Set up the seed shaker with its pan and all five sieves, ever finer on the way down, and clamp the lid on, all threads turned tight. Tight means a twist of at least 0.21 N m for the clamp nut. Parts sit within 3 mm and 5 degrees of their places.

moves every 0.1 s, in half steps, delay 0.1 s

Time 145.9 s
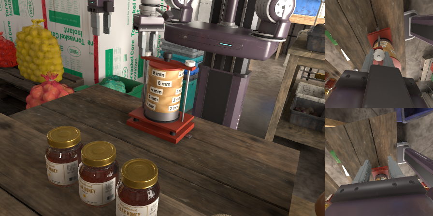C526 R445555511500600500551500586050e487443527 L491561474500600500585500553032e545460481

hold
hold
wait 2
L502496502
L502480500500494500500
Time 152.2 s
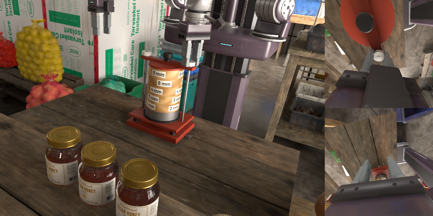C526 R445555511500600500551500586050e487443527 L527561452500600500587500550030e566449472

L504498500500516500500
L504498500500516500500
L502498500500494500500
hold
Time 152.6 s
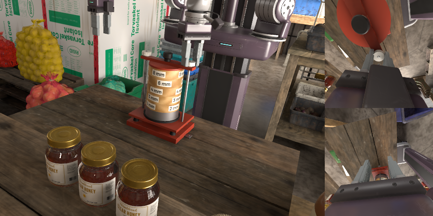C526 R445555511501600500551500586050e487443527 L527561452500600500591500542030e566449472

hold
hold
hold
L502498500500498500520
hold
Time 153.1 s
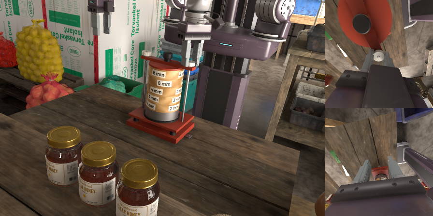C526 R445555511500600500551500586050e487443527 L527561452500600500589500546035e566449472

hold
hold
hold
hold
L504488502500500500510
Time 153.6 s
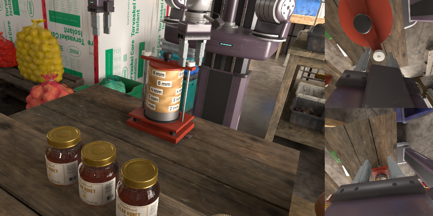C526 R445555511500600500551500586050e487443527 L527561452500600500589500547050e566449472

L504470502
L514456497
L534450492
L557456484
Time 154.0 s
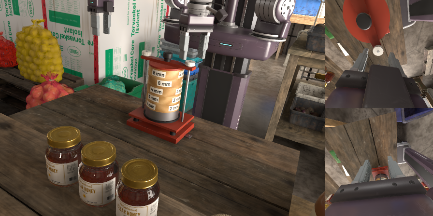C526 R445555511501600500551500586050e487443527 L530552451500600500589500546060e572445474

L581466477
L597480474500500500500
Re500502500 L604492471e550476505
Re502502500 L597500474e534478498
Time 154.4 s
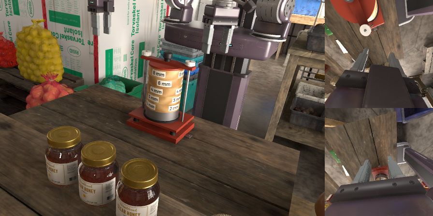C526 R445555511501600500551500586050e487443527 L550547445499600500589501546060e585439477

L585506477
L569508482
L549508487
L532506492
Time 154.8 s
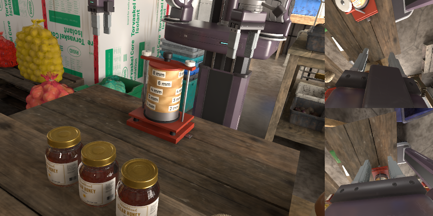C526 R445555511500600500551500586050e487443527 L564549441499600500589501547060e590438476

hold
L504500500
hold
hold
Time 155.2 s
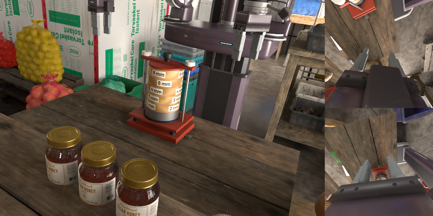C526 R445555511500600500551500586050e487443527 L566549440500600500589500546060e591438476

hold
hold
L502500500
hold
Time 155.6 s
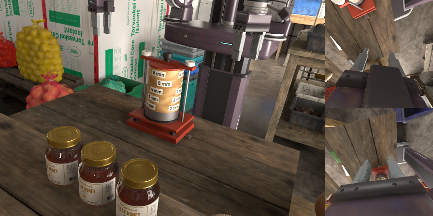C526 R445555511500600500551500586050e487443527 L566549440500600500589500546060e591438476

hold
hold
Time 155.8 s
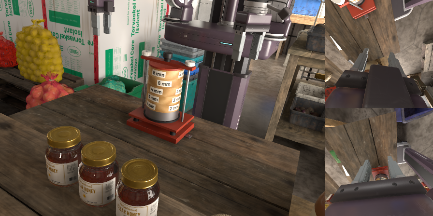C526 R445555511500600500551500586050e487443527 L566549440500600500589500546060e591438476

L502498500
done
